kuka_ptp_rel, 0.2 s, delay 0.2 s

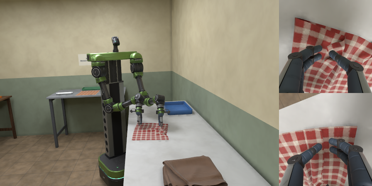R joints -34 9 107 -41 -101 -116, 487 -36 40, 2 -1 -100, -73 69 -2, 17, tips 0 -17 146, 12 16 147, -12 17 147. L joints -10 21 90 16 -73 157, 642 94 39, 2 -1 -100, 83 -55 2, 16, tips 0 17 146, 12 -16 147, -12 -16 147. Torso joints 568. Base. Camera 1992 -1003 709, -82 53 -21, 55 83 -4

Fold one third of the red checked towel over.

R: PTP_REL {A1 -0.03, A2 -0.25, A3 -0.63, A4 0.10, A5 0.64, A6 0.60}
L: PTP_REL {A1 -0.15, A2 0.06, A3 -0.99, A4 -0.39, A5 0.68, A6 -0.23}
L: GRIP(15.8)
